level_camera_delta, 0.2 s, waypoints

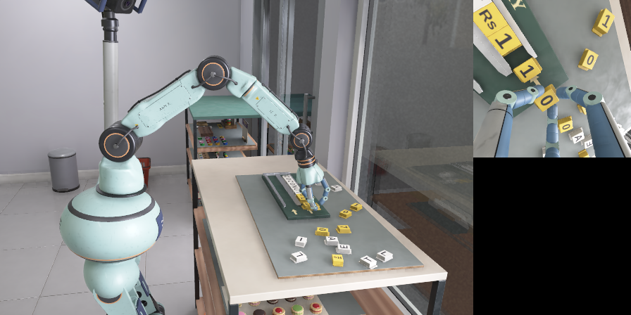R 281 593 1321, 27 96 4, 60 -14 -79, 26, tips 0 -23 147, 14 8 144, -20 12 147. Base. Camera 658, 0 31 95, 100 -1 0

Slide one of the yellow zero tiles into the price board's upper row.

R500502500500500500484t500504499i500500500m504494498
